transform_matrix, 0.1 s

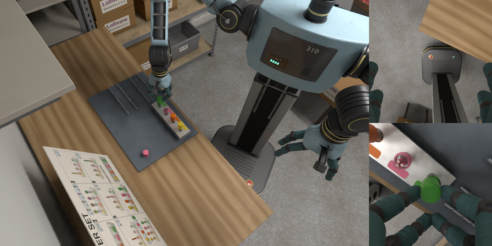R 263 -420 96, 2 0 -100, 27 -96 1, 16, tips 18 -16 131, 19 17 131, -19 7 130, -19 -4 131. L 434 126 371, 0 0 -100, 0 -100 0, 112, tips 19 66 131, 19 -66 131, -19 -66 131, -19 66 131. Base. Camera 830 -38 965, -48 -22 -85, -48 88 4
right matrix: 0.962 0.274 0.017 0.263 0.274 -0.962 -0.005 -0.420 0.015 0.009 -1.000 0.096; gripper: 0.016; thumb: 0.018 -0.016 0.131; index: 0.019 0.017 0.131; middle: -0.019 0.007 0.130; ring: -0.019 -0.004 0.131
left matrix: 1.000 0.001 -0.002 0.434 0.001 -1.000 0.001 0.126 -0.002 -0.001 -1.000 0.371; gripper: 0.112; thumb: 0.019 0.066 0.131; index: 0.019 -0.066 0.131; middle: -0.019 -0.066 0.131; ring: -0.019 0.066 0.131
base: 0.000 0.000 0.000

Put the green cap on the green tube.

right matrix: 0.961 0.274 0.017 0.265 0.275 -0.962 -0.005 -0.419 0.015 0.009 -1.000 0.097; gripper: 0.001; thumb: 0.018 -0.003 0.126; index: 0.019 -0.004 0.122; middle: -0.019 -0.011 0.121; ring: -0.019 0.014 0.120
left matrix: 1.000 0.001 -0.002 0.434 0.001 -1.000 0.000 0.126 -0.002 0.000 -1.000 0.371
